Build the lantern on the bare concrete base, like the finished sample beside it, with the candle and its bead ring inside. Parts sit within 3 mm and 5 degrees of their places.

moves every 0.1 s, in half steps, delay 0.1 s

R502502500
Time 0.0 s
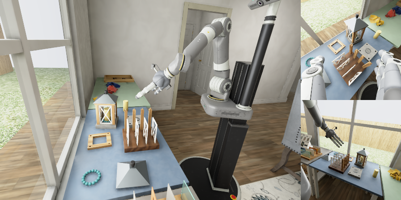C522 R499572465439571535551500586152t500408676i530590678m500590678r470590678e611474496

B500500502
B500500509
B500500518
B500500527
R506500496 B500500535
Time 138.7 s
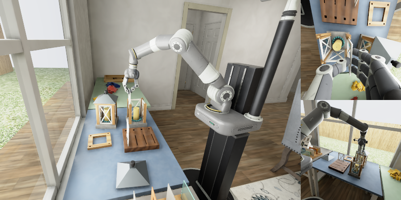C522 R464593528486599500404487475000t500488676i530510679m500510678r470510679e542498460

R502576501
R504568500
R503556499
R503540499
R503524499
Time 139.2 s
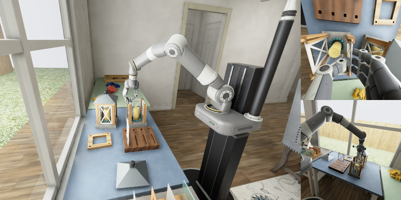C522 R464613528486599500404487475000t500488676i530510679m500510678r470510679e536504461

R503510499
hold
R503500499
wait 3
R502500501
R504500502
R504500502e492512494
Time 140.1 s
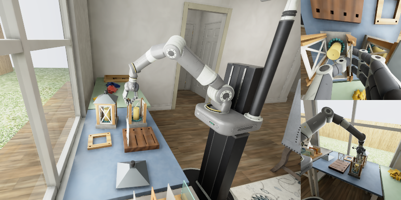C522 R464616528486599500404487475000t500488676i530510679m500510678r470510679e535506461

hold
hold
hold
Rt500501499i500500499m500501500r500500499
R503494499t500501500i500499500m500499500r500499500
R503476499t500499500i500501500m500501500r500501500
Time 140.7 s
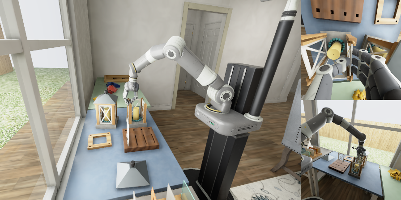C522 R464616528486599500404487475000t500487676i530510679m500510678r470510679e535506461

R503456499t500497500i500502500m500502500r500502500
R505436489504500506500t500496500i500504500m500504500r500504500
R506428472508500512500t500492500i500509500m500508500r500509500
R510448441509502515500t500491500i500511499m500510500r500511499
R512476413508502512500i500508499r500508499e550462430
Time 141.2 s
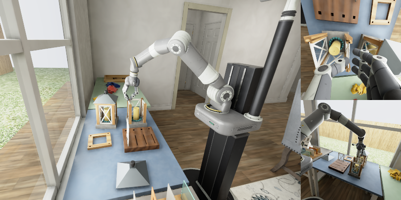C522 R465603526481598503405483475009t500483676i530515679m500515678r470515679e542498457

R510502397504500511500e541476431
R510518397499500506500
R513524400497502503500
R511522399495502502500
R509522399494500499500
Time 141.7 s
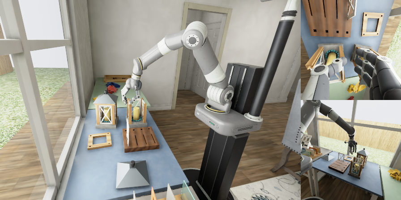C522 R467603500473596506406475476023t500476676i530523678m500522678r470523678e555489441

R509522399492500494500e505510456
R509524399492500490500e498518453
R509524400492500488500e494522455
R510522408493500486500e489526457
R509524418495500487500
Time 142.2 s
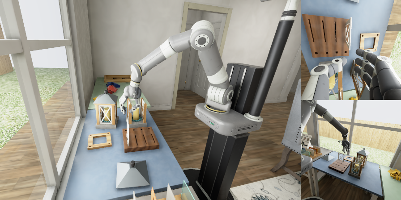C522 R469609471479598500405479478023t500476676i530523678m500523678r470523678e559490430

R506524439496500489500
R505522460
R502512481
hold
hold
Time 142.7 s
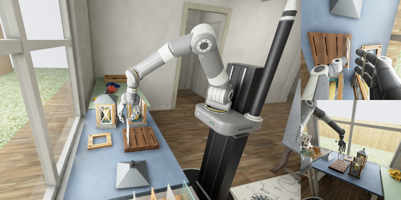C522 R470614456486599497403486479024t500476676i530523678m500523678r470523678e558494423

hold
hold
R505516503500498500500
R507534503499498502500
R505538503
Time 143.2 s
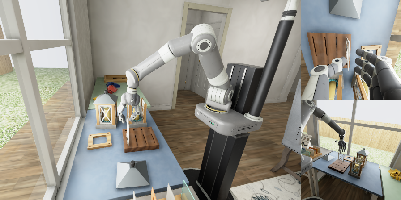C522 R470615457486599497404486478024t500476676i530523678m500523678r470523678e558495423

R504530502
R504518500
hold
hold
hold
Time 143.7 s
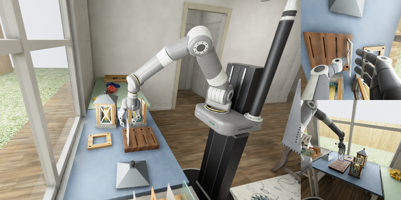C522 R471622457486599496404485478024t500476676i530523678m500523678r470523678e555496424

Rt500514499i500492501m500492501r500492501
hold
Ri500491500m500491500r500491500
Ri500493499m500493499r500493499
Ri500495499r500495499
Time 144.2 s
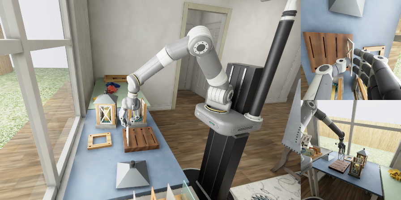C522 R471622457485599496404485478003t500488675i530515679m500514679r470515679e555496424

Rm500496499
Rt500503499i500495499m500495499r500495499
Rt500504498i500494498m500493498r500494498
Rt500506497i500493497m500492497r500493497
Rt500507497i500493497r500493497
Rt500509496r500493497
Rt500511495m500494497
R502498501
R502484501
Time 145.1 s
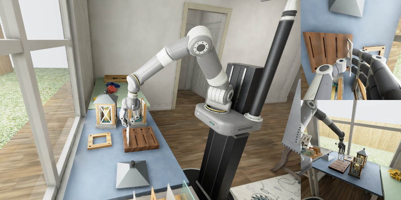C522 R471622457486599496404485478000t500488675i530510678m500510678r470510678e555496424

R503468499
R503462499e512496492
R503462499502502501500
R503460503506512501500
R507458508510524502500
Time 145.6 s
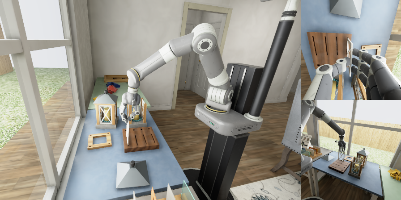C522 R471613457485599498403485479000t500488675i530510678m500510678r470510678e559494423

R512462512511530505500
R513466519513532506500
R513470524514534504500
R515474525515534507500
R515476525515534507500e513530444
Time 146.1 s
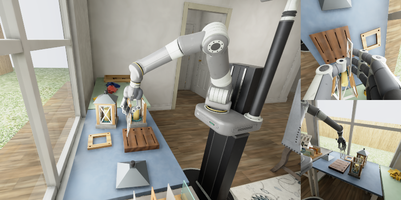C522 R474603462482597514402481507000t500488675i530510678m500510678r470510678e567493415

R514478522514534509500e508536444
R512480521514532509500e507538446
R514478522513532510500e506542450
R514478522513532510500
R514480522512532512500
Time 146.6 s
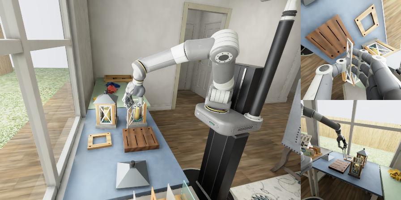C522 R477596469481593531411470535000t500488675i530510678m500510678r470510678e572501401

R512480521512532512500
R512480521512532512500
R512480521513532515500
R513480524513532515500
R514478522512532517500
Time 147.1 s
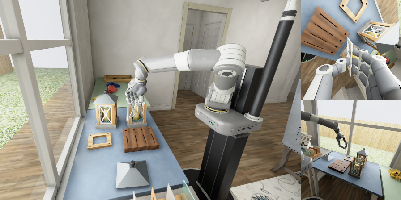C522 R480590475481586547430455555000t500488675i530510678m500510678r470510678e575512389

R513478524512532517500
R515478525510530516500
R515478525509528518500
R514478526509528518500
R514480526510524516500
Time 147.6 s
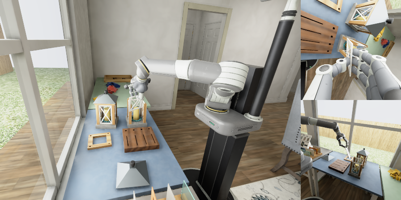C522 R483583482484578560457439567000t500488675i530510678m500510678r470510678e574526381

R513482524509520515500e484548488
R512484521508518512500
R511486518507514510500
R509490518505510509500
R509492518502508505500
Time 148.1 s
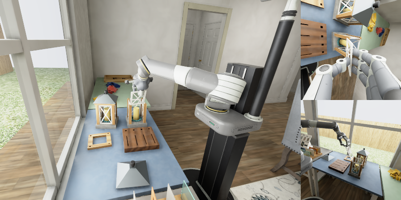C522 R486579488486572568477431568000t500488675i530510678m500510678r470510678e572536378

R510492516501506503500
R509498513502502501500
R507504508
R505504504
hold
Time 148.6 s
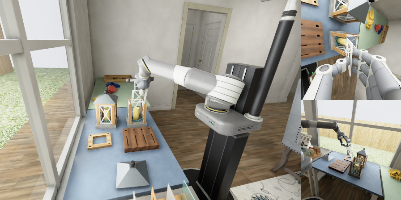C522 R488578492487571569480430568000t500488675i530510678m500510678r470510678e571537378

hold
hold
hold
R504508502497500501500
R503514503497500503500
R501514507
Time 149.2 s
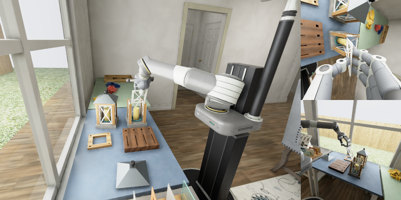C522 R488578492487571569480430569000t500488675i530510678m500510678r470510678e571536378

R501510507
R502508505
R501506503
R499504502
R500504500
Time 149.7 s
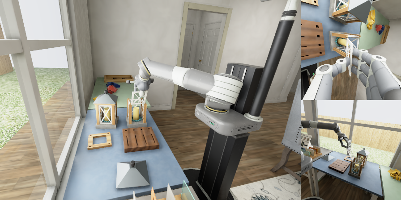C522 R487581493486572568481430569000t500488675i530510678m500510678r470510678e570537379

R508504502498498504500
R514502509495496506500
R509490524484496501500
R497480540469498495500
R490476550464500492500
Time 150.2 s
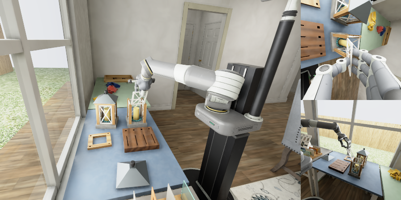C522 R488581495483575564481434573000t500488675i530510678m500510678r470510678e570530381

R489478552465500490500
R490482550465500490500
R489486552464500492500
R488492554466500493500
R490498550468500492500
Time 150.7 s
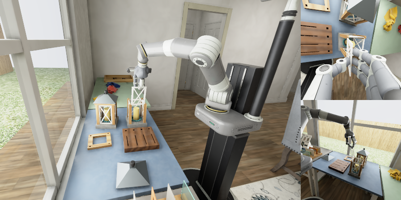C522 R485576509491593534476464590000t500488675i530510678m500510678r470510678e556505410

R493506539476500495500
R497510525484500497500
R501506512492500498500
hold
hold
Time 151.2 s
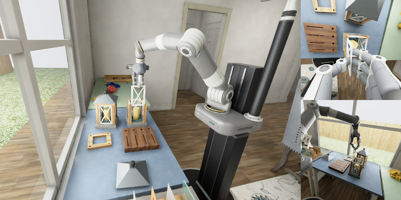C522 R483577518496599515475485596000t500488675i530510678m500510678r470510678e548499431

hold
R503522499499498502500
R504544500e481522493
R504560500
R503570499
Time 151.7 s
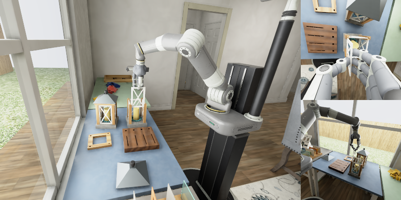C522 R483582518495599514475485596000t500488675i530510678m500510678r470510678e547500430

R503576499
R504578502
R504578500
R503576499e470540493
R503568499
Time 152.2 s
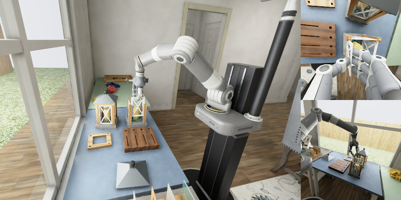C522 R483602518496599514474485596000t500488675i530510678m500510678r470510678e541508429

R503558499
R504540500
R504522500
R501510498
hold
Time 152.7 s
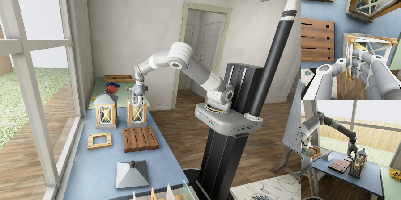C522 R483616518495599514475485596000t500488675i530510678m500510678r470510678e536514429

hold
Rt500501500i500501500m500501500r500501500
R503496499t500499500i500499500m500499500r500499500
R503478499t500498500i500501500m500501500r500501500
R502458496t500497500i500502500m500502500r500502500
R494448480499498506500t500497500i500504500m500504500r500504500
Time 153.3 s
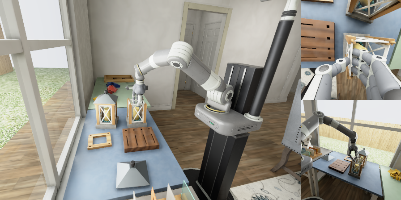C522 R483613518495599515475485595002t500486675i530512678m500512678r470511678e537513429

R484450459497498512500t500492500i500508500m500508500r500509500
R472472432497498516500t500484500i500516500m500516500r500516500e532486460
R462494414495498520500t500477501i500519500m500520500r500520500e531498448
R458504406495498520500t500473500i500521500m500526500r500526500
R458502410496498518500t500471500i500525500m500528500r500528500
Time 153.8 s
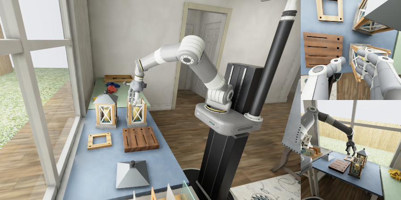C522 R475605501481598511475484595038t500469676i530529678m500530678r470530678e546506421

R452502414497498516500t500470500i500529500m500529500r500529500
R443504419496498514500t500471500i500532500m500529500r500528500
R431504426497496512500t500470499i500531499m500524499r500524499e493532472
R424504436496496509500t500470499i500524500m500527499r500527499
R417504446497498507500t500479500i500517500m500516500r500517500
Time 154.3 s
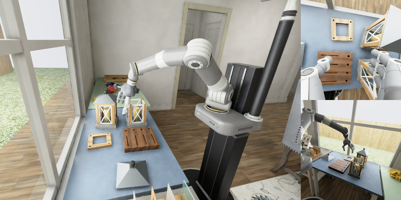C522 R458605478469595508474484595121t500427677i530573679m500571679r470571679e551509410

R411504454496498505500t500487500i500509500m500509501r500509501
R408508460t500496500i500509499m500507499r500507499
R409516469497498501500t500496499i500506499m500506499r500505499e442564520
R415536474496498498500
R424558478496498494500r500502500
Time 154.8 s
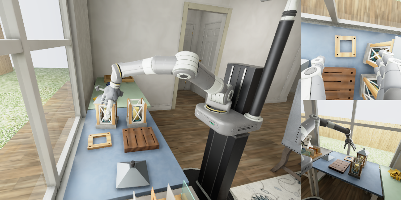C522 R433608466468595505473486595152t500409676i530591678m500590678r470589678e541522412

R445580486496498489500t500499500
R467594491496500485500
R484600497497500479500
R495602502496498476500e446598563
R498596504496498476500
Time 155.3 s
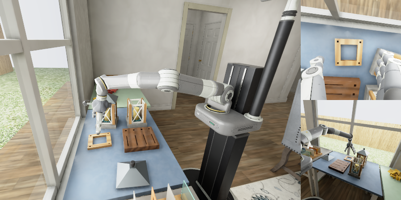C522 R421632463484599502471494595152t500407676i530591678m500591678r470591678e525542424

R499586502497500477500
R502566501499500484500
R504548502499500493500
R504522500
R504506500
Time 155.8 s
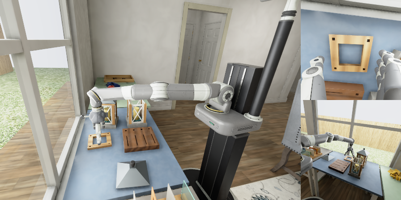C522 R421651463500600500470500595152t500407676i530591678m500591678r470591678e517562440

hold
hold
hold
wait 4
R505522503498498499500
R505542503
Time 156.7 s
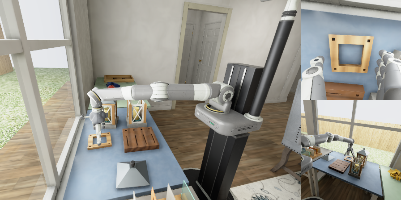C522 R421651463499600500470500595152t500407676i530591678m500591678r470591678e517562440

R504550502
R503540499500500500500
R504524500
hold
hold
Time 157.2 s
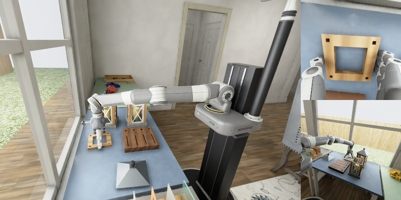C522 R421661463501600499469501595152t500407676i530591678m500591678r470591678e516569443

hold
R504500500t500504500i500495500m500495500r500495500
Rt500505500m500494500
Rt500505500i500495500m500494500r500495500
Rt500499500i500495500m500495500r500496500
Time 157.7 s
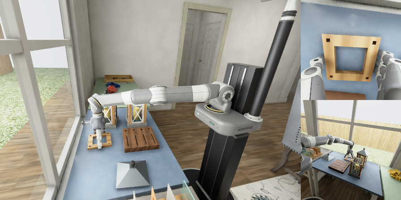C522 R421661463500600499469501595151t500411676i530586678m500585678r470586678e516569443

Ri500495500m500495500r500495500
Ri500495500m500499500
Ri500495500r500496500
Ri500499500r500496500
Ri500501500r500495500
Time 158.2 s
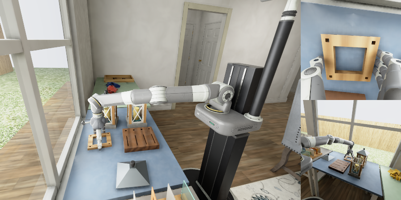C522 R421661463500600499469501595151t500408676i530580678m500583678r470581678e516569443

Rt500503502i500498501m500497501r500499501
Rt500510503i500494501m500494501r500497501
Rt500516505i500491502m500491502r500494502
Rt500517505i500491502m500492502r500491502
Ri500490502m500492502
R504496500r500490502
R504476500500496500500i500489502
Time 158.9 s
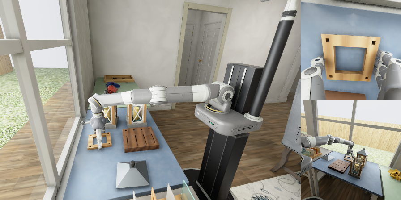C522 R421661463500600499469501595146t500411677i530580678m500580678r470580678e516569443

R504448500502492501500
R504418500502486501500
R504402500500480500500
R502396501500474500500e501458507
R504394502500470500500e503460508
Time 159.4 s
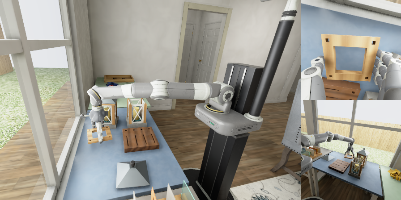C522 R421645463500600500459500591146t500411677i530579678m500580678r470580678e517558440

R504394500500468500500e500462515
R508394502501468498500
R518398508501468498500
R528404515500466500500
R548418524500464500500
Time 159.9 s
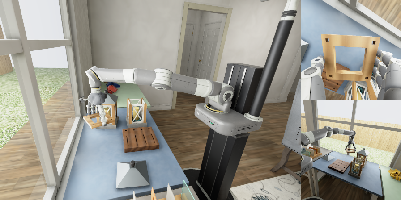C522 R422616464500600500433500575146t500411677i530579678m500580678r470580678e520543440

R566436535501464498500
R580460541501466498500
R586480547499464497500e538442476
R587494549501464498500
R586500553501466498500
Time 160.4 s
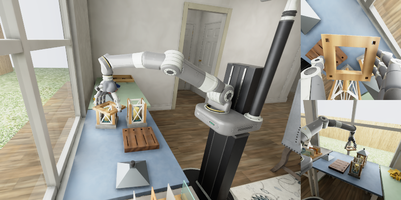C522 R440601474500600499412500547146t500411677i530579678m500580678r470579678e530521432

R582500560501464498500
R577500571501464498500
R570500578501466498500
R563502582501466498500e507476536
R556500590501468498500
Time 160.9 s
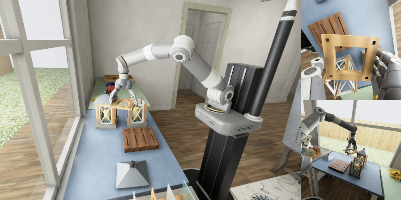C522 R461601492500600500401500514146t500411677i530579678m500580678r470579678e540505436

R549500595501470498500
R541500598500470500500
R536502598500472500500
R534504593503476499500
R529508580502482501500e485512546
